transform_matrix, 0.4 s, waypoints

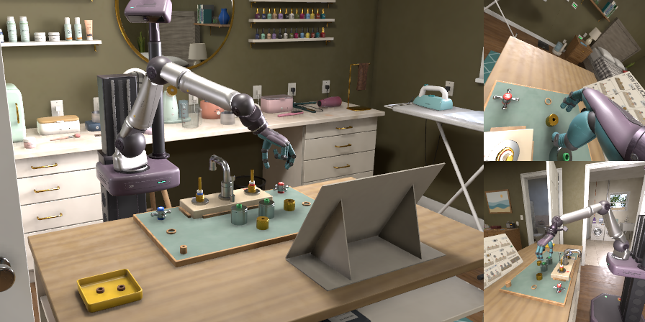R 570 357 169, 0 2 -100, 47 88 2, 51, tips 15 14 125, 23 80 126, 6 80 126, -9 40 66, -22 39 59. Base. Camera 2001 -534 674, -85 45 -28, 47 89 1
matrix: -0.881 0.474 0.002 0.570 0.474 0.880 0.024 0.357 0.009 0.022 -1.000 0.169; gripper: 0.051; thumb: 0.015 0.014 0.125; index: 0.023 0.080 0.126; middle: 0.006 0.080 0.126; ring: -0.009 0.040 0.066; little: -0.022 0.039 0.059
base: 0.000 0.000 0.000

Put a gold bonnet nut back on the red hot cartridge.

matrix: -0.999 -0.036 0.006 0.615 -0.036 0.999 0.000 0.383 -0.006 -0.001 -1.000 0.092; gripper: 0.047; thumb: 0.015 0.016 0.125; index: 0.023 0.078 0.126; middle: 0.006 0.078 0.125; little: -0.021 0.040 0.059
